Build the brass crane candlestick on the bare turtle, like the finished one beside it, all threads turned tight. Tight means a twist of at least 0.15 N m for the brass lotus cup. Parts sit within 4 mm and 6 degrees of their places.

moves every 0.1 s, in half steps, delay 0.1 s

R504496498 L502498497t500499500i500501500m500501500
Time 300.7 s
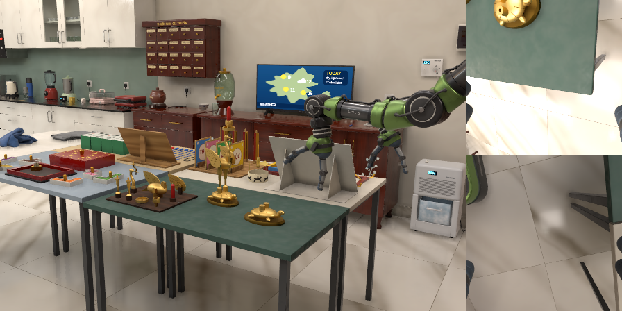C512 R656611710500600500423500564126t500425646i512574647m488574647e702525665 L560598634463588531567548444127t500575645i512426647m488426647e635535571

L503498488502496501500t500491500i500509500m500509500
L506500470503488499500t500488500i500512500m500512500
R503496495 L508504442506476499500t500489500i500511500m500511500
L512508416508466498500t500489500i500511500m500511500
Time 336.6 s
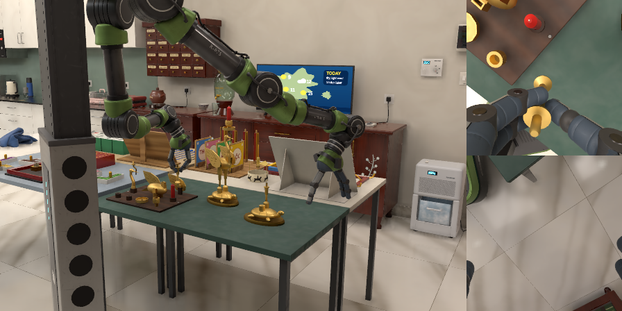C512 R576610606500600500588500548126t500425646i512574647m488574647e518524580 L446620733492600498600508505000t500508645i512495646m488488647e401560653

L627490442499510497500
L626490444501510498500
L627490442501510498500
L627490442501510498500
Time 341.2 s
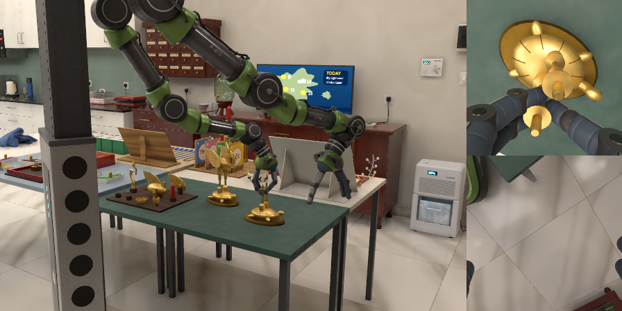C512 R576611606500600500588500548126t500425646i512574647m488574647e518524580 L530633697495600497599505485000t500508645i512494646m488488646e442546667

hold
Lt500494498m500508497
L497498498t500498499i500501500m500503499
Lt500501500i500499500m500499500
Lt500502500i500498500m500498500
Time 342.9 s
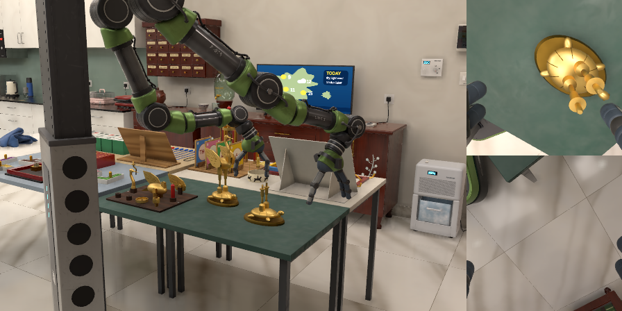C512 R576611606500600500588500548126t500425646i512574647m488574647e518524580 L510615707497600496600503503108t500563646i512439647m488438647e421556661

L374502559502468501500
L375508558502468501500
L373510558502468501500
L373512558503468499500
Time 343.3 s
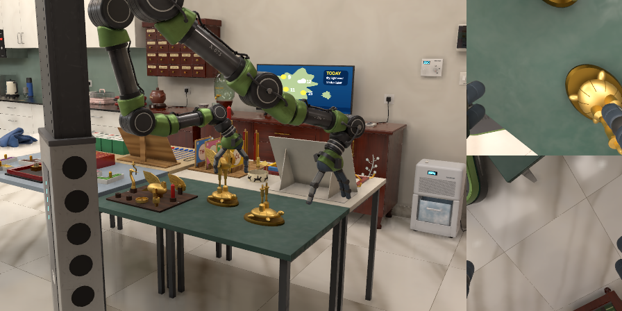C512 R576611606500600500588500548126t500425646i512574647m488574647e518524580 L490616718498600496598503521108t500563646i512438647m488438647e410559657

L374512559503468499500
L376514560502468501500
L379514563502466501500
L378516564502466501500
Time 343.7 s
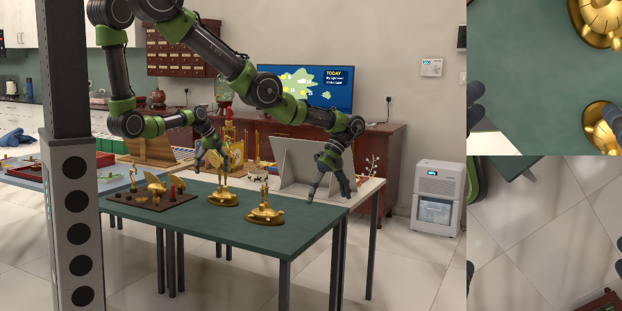C512 R576610606500600500588500548126t500425646i512574647m488574647e518524580 L469618728499600496592503539108t500563646i512438647m488438647e403560653

L381516567503466502500
L380516568503466502500
L382518569503466502500
L383520572502466501500
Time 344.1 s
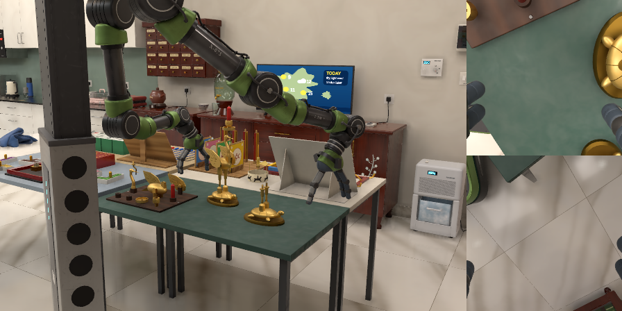C512 R576611606500600500588500548126t500425646i512574647m488574647e518524580 L450621740499600497583502556108t500563646i512438647m488438647e401560652

L386522574502466501500
L387524576501466503500
L390528575501464503500
L391536573502466504500
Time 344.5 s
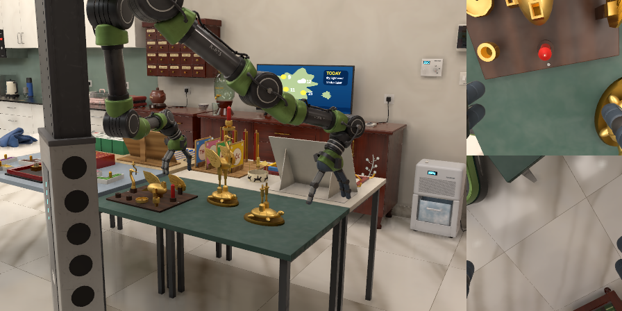C512 R576610606500600500588500548126t500425646i512574647m488574647e518524580 L434625751499600497572503570108t500563646i512438647m488438647e401559658

L396544570503468502500
L406552562503472502500
L429552546502478501500
L455548530502486501500
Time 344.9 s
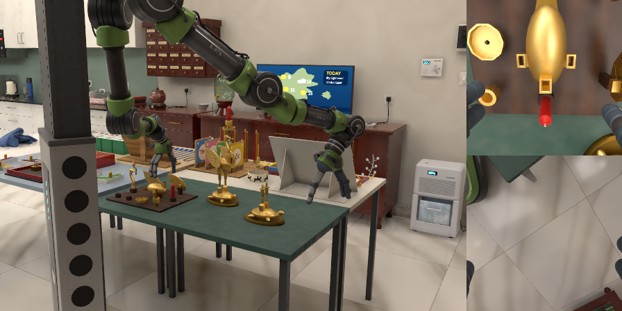C512 R576610606500600500588500548126t500425646i512574647m488574647e518524580 L416634764499600498557503582108t500563646i512438647m488438647e400558667

L477530513502492501500
L491516503
hold
hold
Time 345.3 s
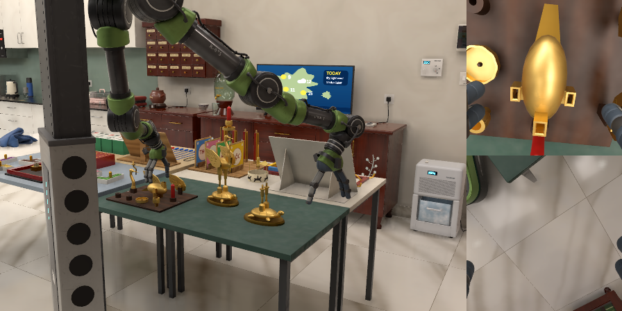C512 R576610607500600500588500548126t500425646i512574647m488574647e518524580 L413638766499600498554502584108t500563646i512438647m488438647e399557670

hold
hold
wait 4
L499516497t500496500i500505500m500505500
L499534497
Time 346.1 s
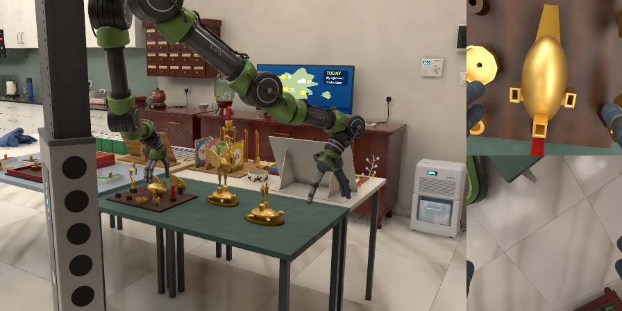C512 R576610606500600500588500548126t500425646i512574647m488574647e518524580 L413639766499600498554502584106t500562646i512439647m488439647e399557670

L499550497t500496500i500505500m500505500
L499554497t500496500i500505500m500505500
L499550497t500496500i500505500m500505500
L498542499t500496500i500505500m500505500
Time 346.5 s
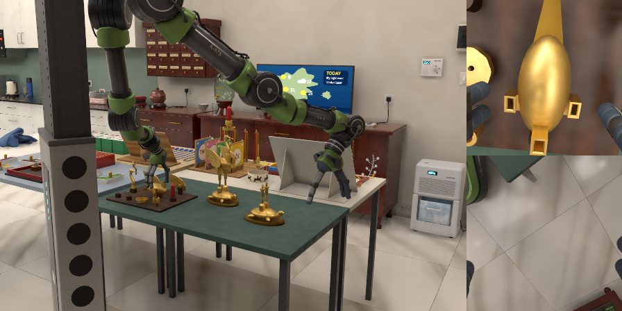C512 R576610606500600500588500548126t500425646i512574647m488574647e518524580 L413646766499600498554503584096t500557646i512445647m488444646e399556673

L498528499t500496500i500505500m500506500
Lt500496500i500505500m500506500
Lt500496500i500505500m500506500
L499498497t500496500i500505500m500506500
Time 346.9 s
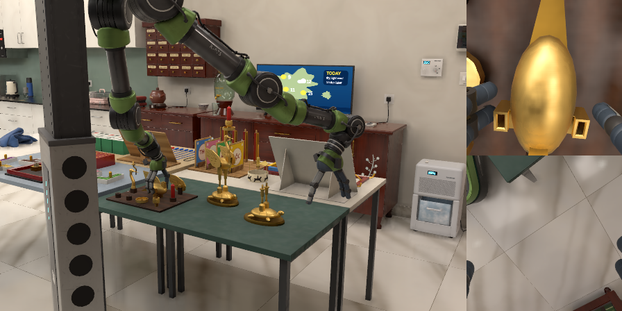C512 R576610606500600500588500548126t500425646i512574647m488574647e518524580 L413651766499600498554502584085t500553646i512451647m488451646e400555675

Lt500496500i500505500m500505500
Lt500496500i500505500m500500501
Lt500496500i500505500m500499500
Lt500496500i500505500
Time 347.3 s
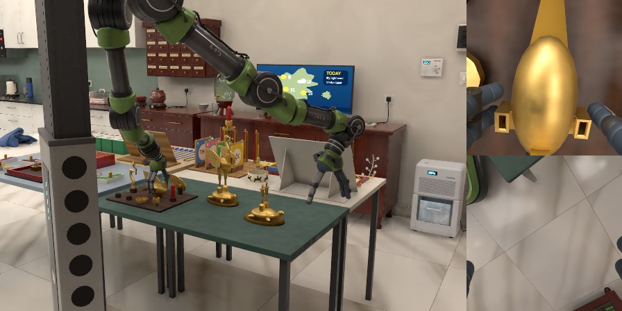C512 R576610606500600500588500548126t500425646i512574647m488574647e518524580 L413651766499600498554502584076t500548646i512457647m488453647e400555675

Lt500496500i500505500
Lt500495500i500505500
Lt500501500i500505500
Li500505500
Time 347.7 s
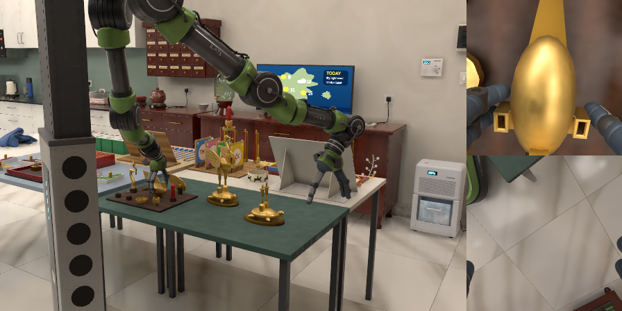C512 R576610606500600500588500548126t500425646i512574647m488574647e518524580 L413651766499600498554502584071t500545646i512462647m488452646e400555675

Li500505500
Li500501500
Lt500489499i500507499m500509500
Lt500477496i500516496m500518499
Lt500470493i500522494m500523497
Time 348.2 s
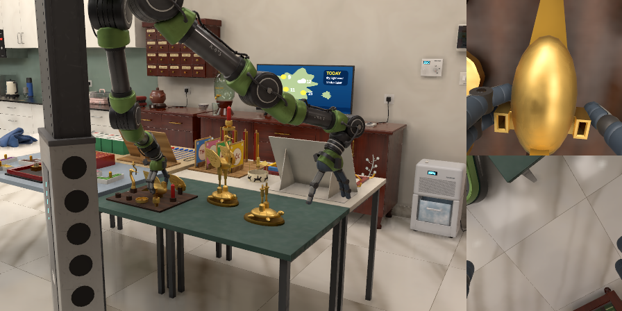C512 R576611606500600500588500548126t500425646i512574647m488574647e518524580 L413651766499600498554502584066t500543645i512466646m488454646e400555675

hold
L498488496t500470493i500524494m500526497
L498470496
L501446496502500497500
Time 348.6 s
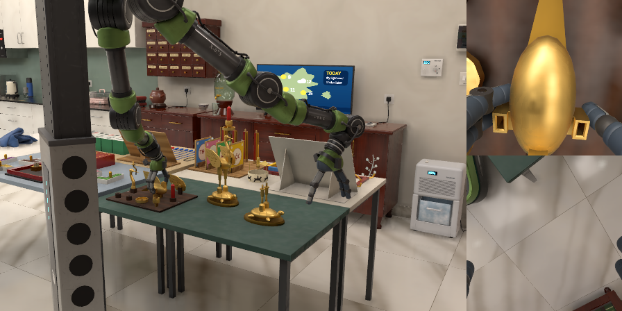C512 R576610607500600500588500548126t500425646i512574647m488574647e518524580 L413650766499600498554502584065t500542645i512466646m488454646e400556674

L506420492506500495500
L514406480515502489500
L523396467526504484500
L536404454532506478500
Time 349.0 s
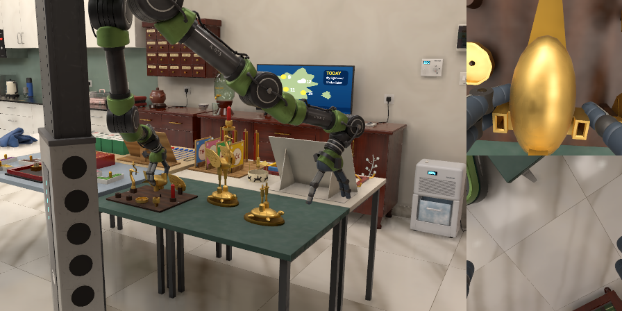C512 R576611607500600500588500548126t500425646i512574647m488574647e518524580 L416635763506600507555491583065t500542645i512466646m488454646e399558663

L548416448537508474500
L561432443540506474500
L575446440540506474500
L590460436537504474500
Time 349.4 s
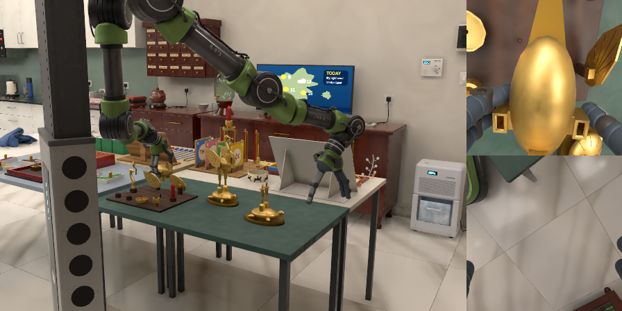C512 R576610606500600500588500548126t500425646i512574647m488574647e518524580 L425625755519595525555468578065t500542645i512466646m488454646e398560643

L604472433537502474500
L614480430533500477500
L617486428529498479500
L619488429523496484500
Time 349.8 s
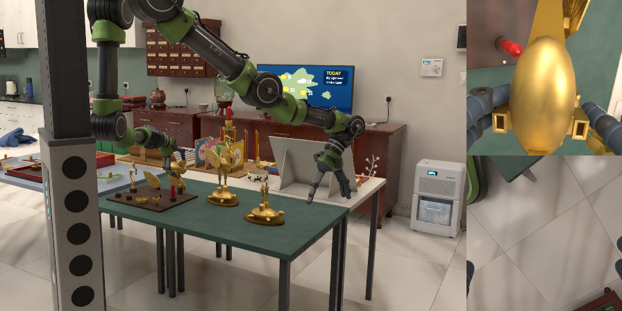C512 R576611606500600500588500548126t500425646i512574647m488574647e518524580 L444620745532585543549447569065t500542645i512466646m488454646e393558629

L621490430515494489500
L617488435510492492500
L610486442505492496500
L602486446498492499500
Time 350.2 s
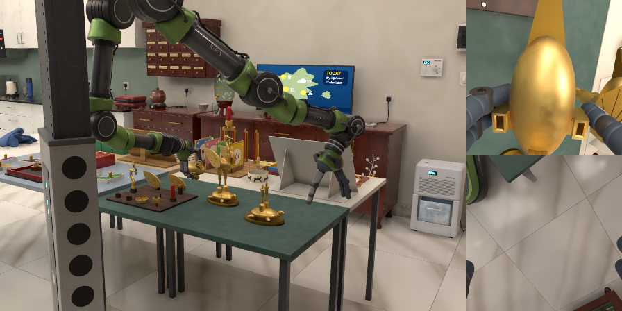C512 R576610606500600500588500548126t500425646i512574647m488574647e518524580 L465618733534579551543439566065t500542645i512466646m488454646e385558630

L605484446492494504500
L613484442487494508500
L621478440483494510500
L623476437478494514500
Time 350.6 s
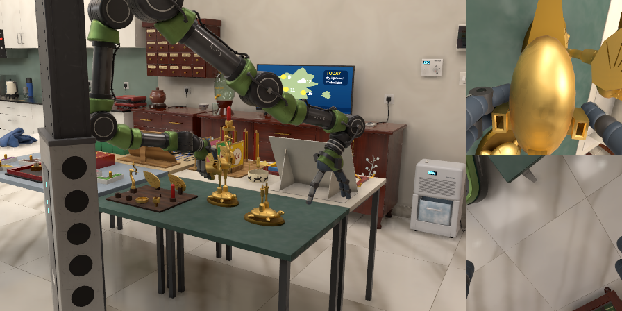C512 R576610606500600500588500548126t500425646i512574647m488574647e518524580 L481617725529583548542444571065t500542645i512466646m488454646e388559639

L625470438473496515500
L625468438469498517500
L626466441465500519500
L625464442464502521500
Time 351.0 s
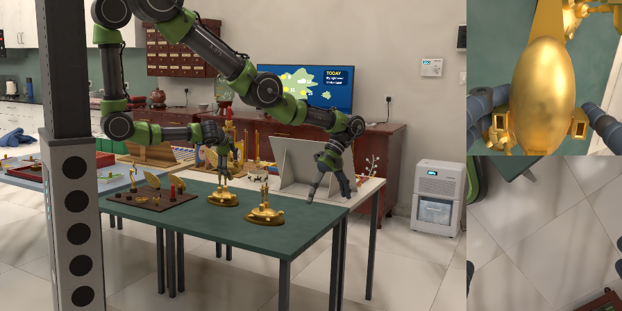C512 R576611606500600500588500548126t500425646i512574647m488574647e518524580 L502613715519592535545460580065t500542645i512466646m488454646e403560648

L621466447461504522500
L616470451461506522500
L608482455461506522500
L599494459462508520500
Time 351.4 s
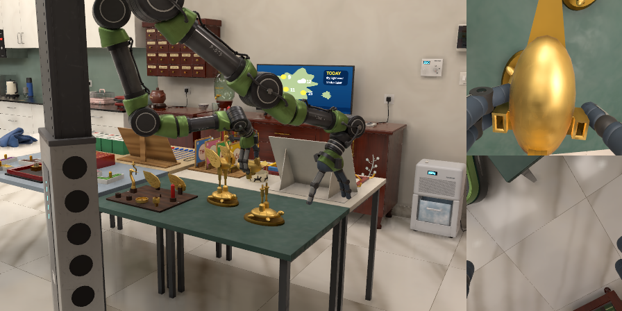C512 R576611606500600500588500548126t500425646i512574647m488574647e518524580 L522609705507599513551485585065t500542645i512466646m488454646e426555656

L576510467469506517500
L549522478478504511500
L522520489
hold
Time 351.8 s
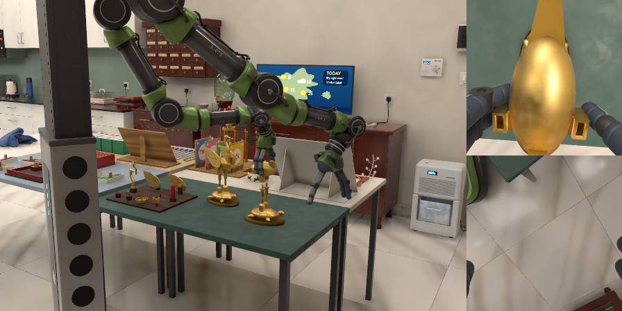C512 R576611606500600500588500548126t500425646i512574647m488574647e518524580 L532613700498600498554502584065t500542645i512466646m488454646e440549660

L499500497498500499500
hold
hold
hold
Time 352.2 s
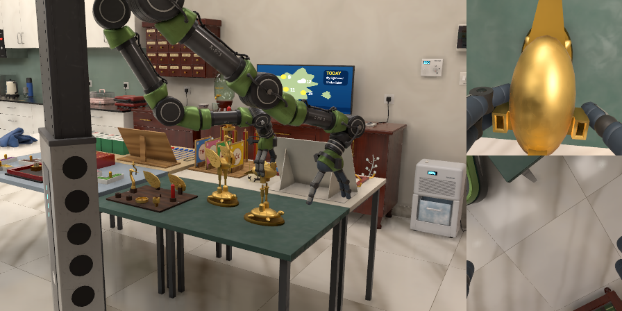C512 R576611606500600500588500548126t500425646i512574647m488574647e518524580 L532613700499600498554503584065t500542645i512466646m488454646e441549660

hold
hold
L497496501
L496496502
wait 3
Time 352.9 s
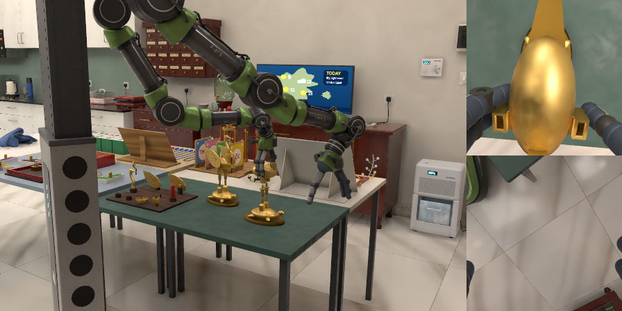C512 R576611606500600500588500548126t500425646i512574647m488574647e518524580 L532613701499600498554503584065t500542645i512466646m488454646e441549660

hold
L497496501499502502500
L496500502499504502500
L496502502
L496504499
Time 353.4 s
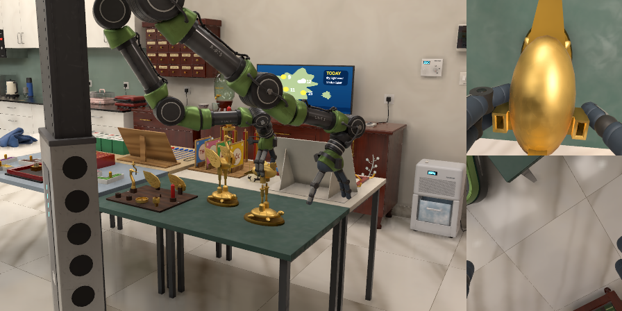C512 R576611606500600500588500548126t500425646i512574647m488574647e518524580 L532614701498600497555503583065t500542645i512466646m488454646e441548660

L497504498
L497506498
L498506499
L497506501
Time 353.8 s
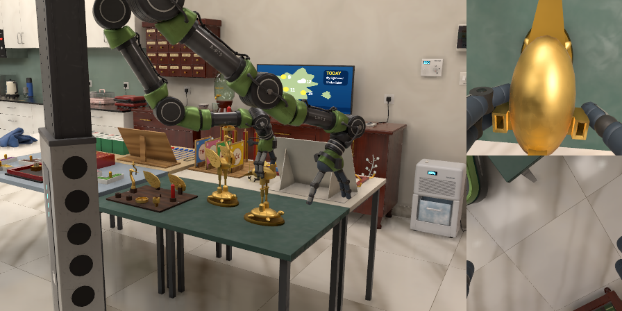C512 R576611606500600500588500548126t500425646i512574647m488574647e518524580 L532615701498600497556504583065t500542645i512466646m488454646e441548660

L497506501
L497508501
L498510499
L498508499
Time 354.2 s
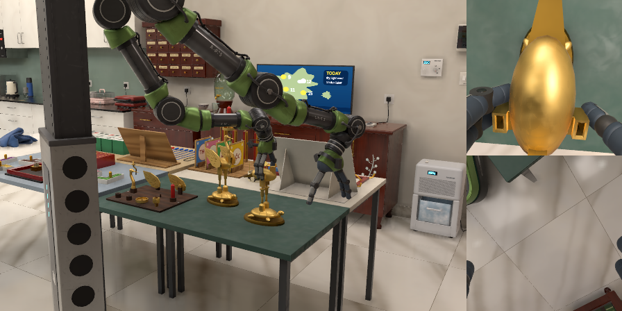C512 R576611606500600500588500548126t500425646i512574647m488574647e518524580 L532617701498600497556503583065t500542645i512466646m488454646e441548661

L497508498
L497508498
hold
hold
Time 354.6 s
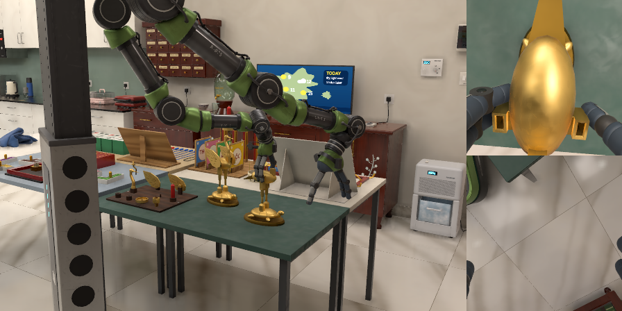C512 R576611606500600500588500548126t500425646i512574647m488574647e518524580 L532619701498600497556503583065t500542645i512466646m488454646e442548661

hold
L497498501
hold
L497500501t500484498i500514497m500515499
L498498499t500499500i500501500m500501500
Lt500501500i500499500m500499500
Lt500502500i500498500m500498500
Lt500503500i500497500m500497500
Lt500506500i500490500m500493500
L497490501t500506500i500487500
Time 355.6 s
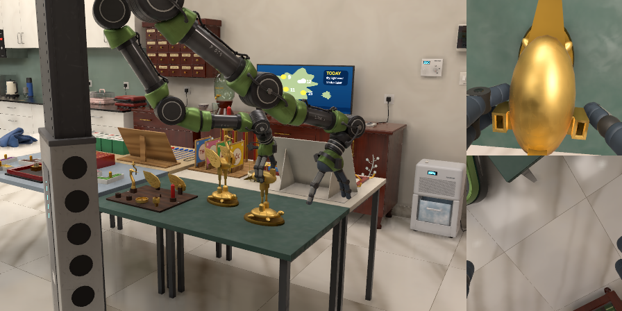C512 R576611606500600500588500548126t500425646i512574647m488574647e518524580 L532619701498600497556503583073t500546645i512462647m488450646e442548661

L496476499i500490500m500498500
L496460499t500501501m500503500
L497444498i500499500m500505500
L498440499
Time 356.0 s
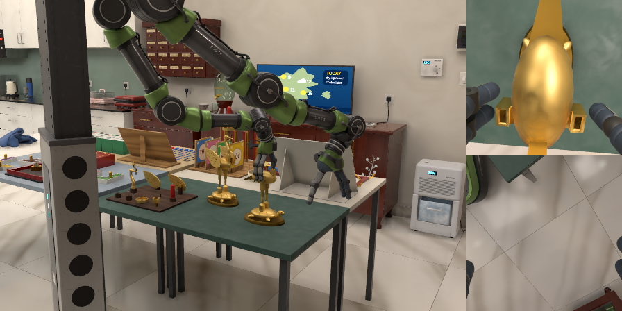C512 R576611606500600500588500548126t500425646i512574647m488574647e518524580 L532615701498600497555503583084t500551645i512451647m488448646e441548660

L498448499
L497462501
hold
hold
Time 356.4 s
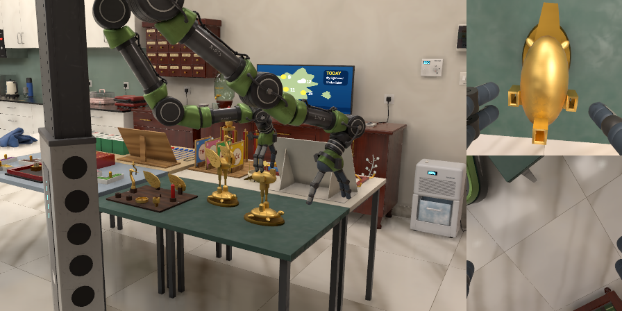C512 R576611606500600500588500548126t500425646i512574647m488574647e518524580 L532607701498600497556503583083t500550646i512451647m488451647e441549660

hold
hold
L485496504508498496500t500493500i500507500m500508500
L467494509516496491500t500489500i500512500m500512500
L443492516526494486500t500489500i500512500m500512500
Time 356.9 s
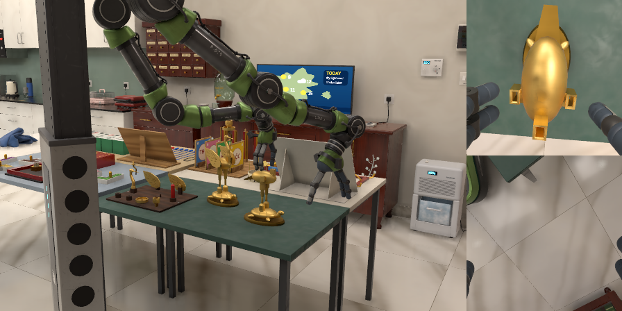C512 R576611606500600500588500548126t500425646i512574647m488574647e518524580 L531607701499600499555501583076t500547646i512454647m488455647e438550659

L426490522533492484500t500488500i500512500m500512500
L412494529538492480500t500488500i500512500m500512500
L405500536542494478500t500488500i500511500m500511500
L399510545542496478500t500493498i500506499m500506499
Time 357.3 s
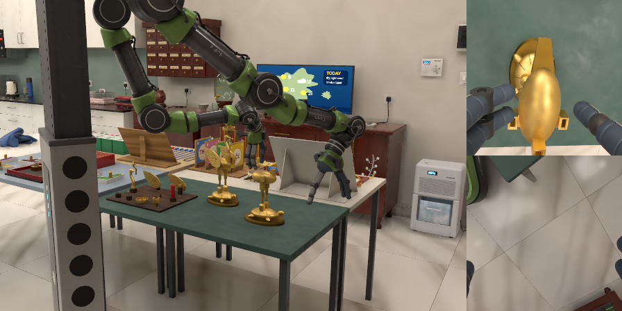C512 R576611606500600500588500548126t500425646i512574647m488574647e518524580 L518606707510597520550477584043t500530646i512471647m488471647e421557654

L394520551542498478500t500497500i500503500m500503500
L390530561540500477500t500493498i500505499m500505499
L383536568539502476500t500486496i500511497m500510498
L383538572535506478500t500498500i500502500m500502500
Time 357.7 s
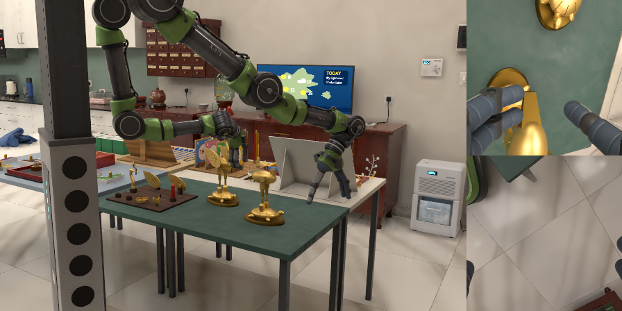C512 R576611606500600500588500548126t500425646i512574647m488574647e518524580 L501609718523588542544452576027t500521644i512478646m488477646e400560647

L381540574530510482500t500505502i500497501m500498501
L385540576523512487500
L385538579516514491500m500497501
L386536582507514497500
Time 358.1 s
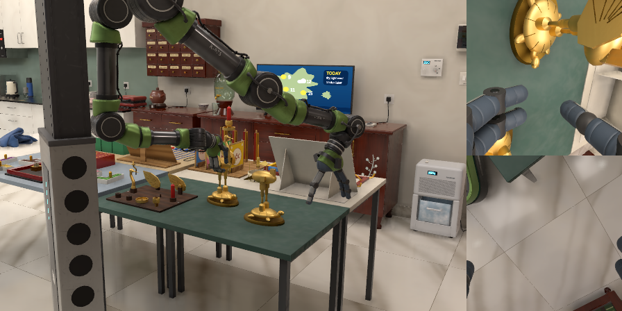C512 R576610606500600500588500548126t500425646i512574647m488574647e518524580 L482616731534578552543438565033t500525646i512475646m488476646e389559640

L392530583501514503500
L409522573494510508500
L428516562492508509500
L442512550489504509500
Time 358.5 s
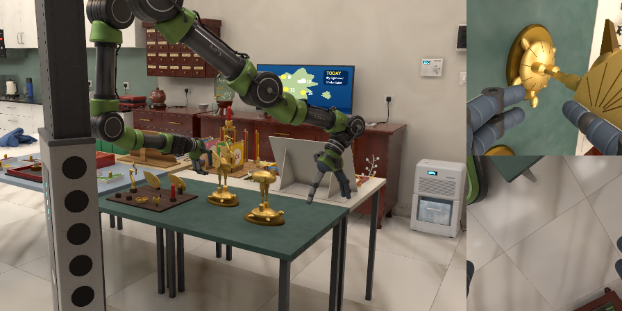C512 R576610606500600500588500548126t500425646i512574647m488574647e518524580 L468620743536579549549439563034t500526646i512475646m488475647e392559637

L448510547488504511500
L440510559484502516500
L428512577477502523500
L421512591472498530500
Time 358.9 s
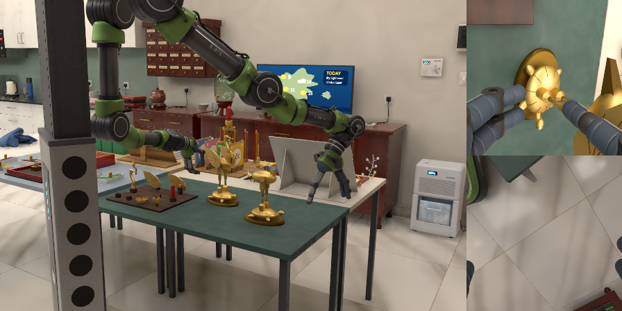C512 R576610606500600500588500548126t500425646i512574647m488574647e518524580 L459622752532585542554447566034t500526646i512475646m488475647e397560643

L421510594467494533500
L430508588468492536500
L439506582468488536500
L448508576471486536500
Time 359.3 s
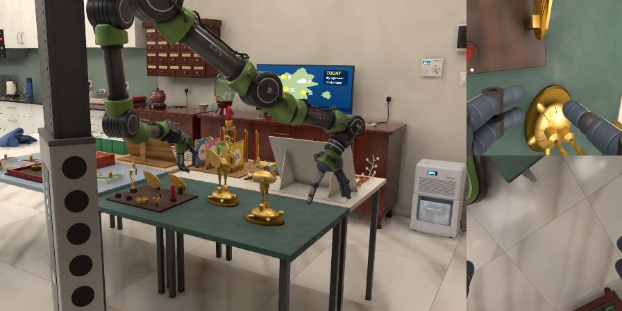C512 R576611606500600500588500548126t500425646i512574647m488574647e518524580 L447624767514595527560470574034t500526646i512475646m488475647e402559660

L453512572471486536500
L458520568472484537500
L463528564473484535500
L470536550480486530500
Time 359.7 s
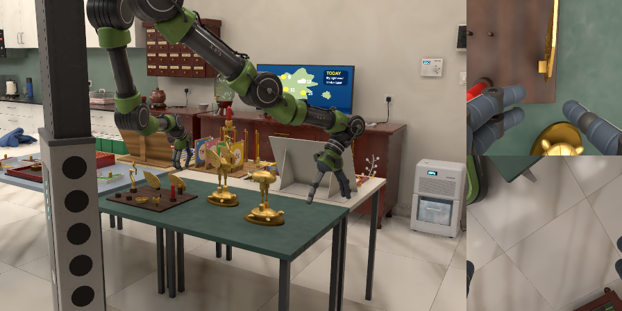C512 R576610606500600500588500548126t500425646i512574647m488574647e518524580 L439627779492599510557496582034t500526646i512475646m488475647e409553680

L479542534485490521500
L487534515493496514500
hold
L498506499
